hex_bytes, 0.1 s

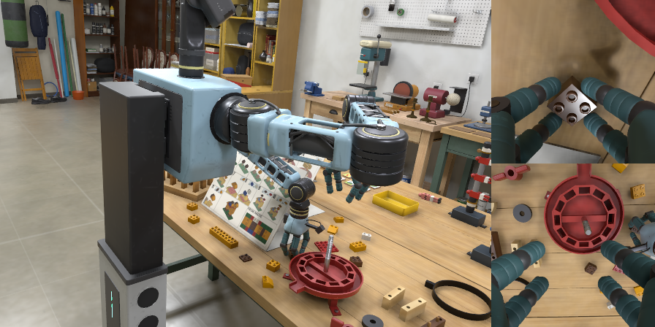R 289 399 982, 0 100 0, -60 0 80, 47, tips 19 -31 131, 19 31 131, -19 31 131, -19 -31 131. L 212 700 1171, 0 100 0, -58 0 -81, 16, tips 19 14 131, 19 -18 131, -19 -18 131, -19 18 131. Base. Camera 1501, 2 33 94, 100 -7 0

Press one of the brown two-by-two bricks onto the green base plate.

80080080080080080093E8008008008008008008008008008008008008067FD809800800800F0D8007EA8008008128008008118008007EF800800800800
